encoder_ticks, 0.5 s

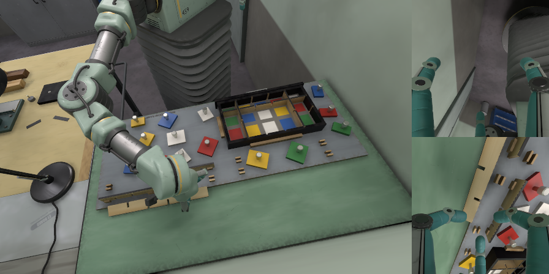R joints 75 61 -82 67 -122 111 18, 480 -491 88, -16 14 -98, -64 73 21, 50, tips 0 -34 136, 28 16 135, -28 16 135. L joints 159 12 -131 131 -60 85 -41, 263 158 353, -11 39 -92, 4 -92 -39, 142, tips 0 82 147, 71 -41 147, -71 -41 147. Torso joints 383. Base. Camera 690 -552 679, -41 33 -85, 75 65 -11
2902,2741,1118,2814,657,3313,2254,50,0,-34,136,28,16,135,-28,16,135,3851,2189,560,3541,1367,3019,1585,142,0,82,147,71,-41,147,-71,-41,147,383,0,0,2048

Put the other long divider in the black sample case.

2869,2715,1108,2741,684,3273,2122,52,0,-34,135,30,17,136,-30,17,135,3852,2189,561,3542,1367,3019,1586,142,0,82,147,71,-41,147,-71,-41,147,383,0,0,2048
